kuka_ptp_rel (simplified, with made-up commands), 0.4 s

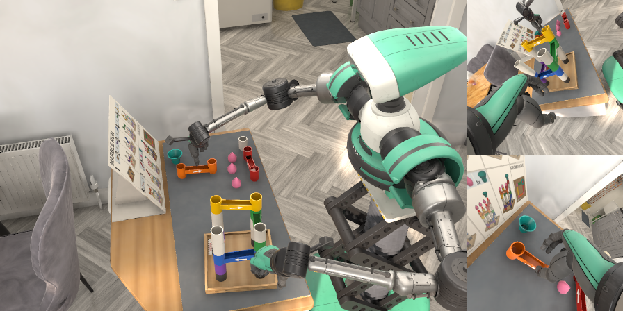R joints 69 42 -66 73 35 -103 114, 583 -376 812, 0 0 -100, 1 -100 0, 38, tips 15 21 124, 24 73 125, 6 73 125, -10 40 66, -21 39 59. L joints 77 81 -69 108 114 -65 -49, 454 284 935, 1 0 -100, -34 94 0, 46, tips 15 -16 124, 24 -77 125, 7 -77 125, -10 -40 66, -22 -39 60. Torso joints 224. Base. Camera 648 967 1942, -12 -76 -64, -98 19 -4

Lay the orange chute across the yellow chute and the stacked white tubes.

R: PTP_REL {A1 -2.91, A2 -2.50, A3 -0.59, A4 -4.43, A5 -1.82, A6 4.36, A7 1.12}
R: GRIP(35.1)
R: SET_thumb({thumb_x 0.1, thumb_y 1.7, thumb_z -0.2})
R: SET_index({index_x -0.1, index_y -3.2, index_z 0.0})
R: SET_middle({middle_x 0.0, middle_y -2.9, middle_z 0.0})
L: PTP_REL {A1 -0.01, A2 0.06, A3 0.01, A4 0.06, A5 0.02, A6 0.02, A7 -0.01}
L: GRIP(46.5)
